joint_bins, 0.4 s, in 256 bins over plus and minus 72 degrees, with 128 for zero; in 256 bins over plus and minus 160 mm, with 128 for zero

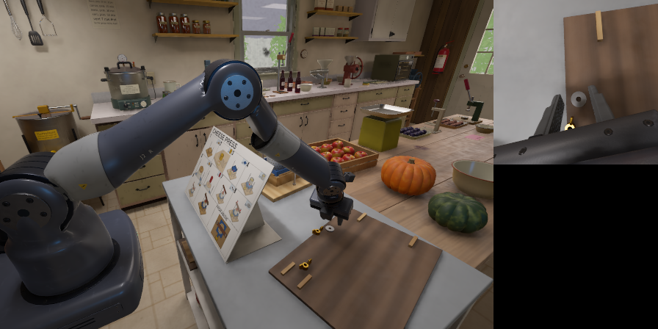R joints 11 71 57 32 32 120, 730 -63 55, 44 20 -87, 42 -91 0, 40. Torso joints 577. Base. Camera 204 -461 541, 43 79 -43, 87 -48 -1

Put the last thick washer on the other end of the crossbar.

128 130 127 129 127 126 93 128 128 128 128
